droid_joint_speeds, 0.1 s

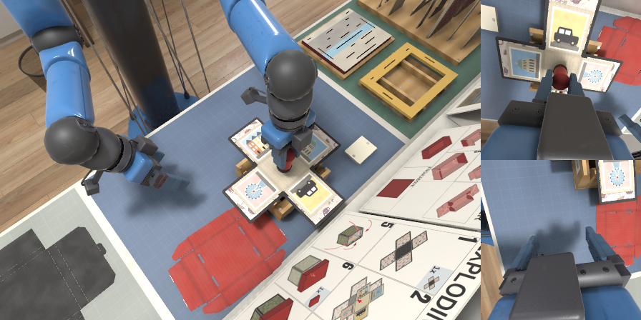R joints 17 -3 110 31 -102 -102, 443 -209 90, 19 47 -86, 98 -1 21, 94. L joints -24 31 74 -3 -97 23, 598 -5 119, 14 0 -99, -2 -100 0, 33. Torso joints 725. Base. Camera 759 -272 694, -34 29 -89, 66 75 -1

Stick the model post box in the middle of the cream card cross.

[0.00, 0.00, -0.01, 0.00, 0.00, -0.01, 0.43, 0.00, -0.02, -0.05, 0.00, 0.07, 0.01, 0.76, 0.000, 0.000, 0.000, 0.00]
